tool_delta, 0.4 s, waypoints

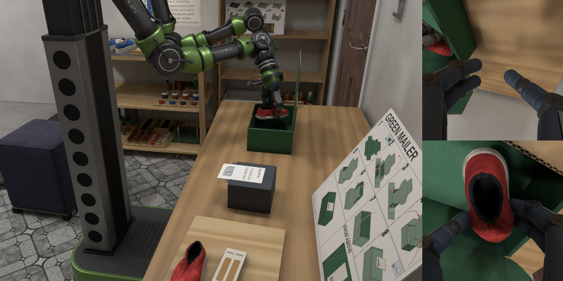R 219 491 1242, 16 99 6, -31 -1 95, 45, tips 0 -34 145, 12 26 146, -12 31 147. L 251 422 1430, 27 85 -45, 44 31 84, 27, tips 0 23 146, 12 -21 146, -12 -21 147. Base. Camera 1378, -1 44 90, 100 1 0

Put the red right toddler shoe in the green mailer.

R508500552501499500486t500516497i500487496m500486497 L500500500500500500499t500500500i500499500m500500500 B500500500
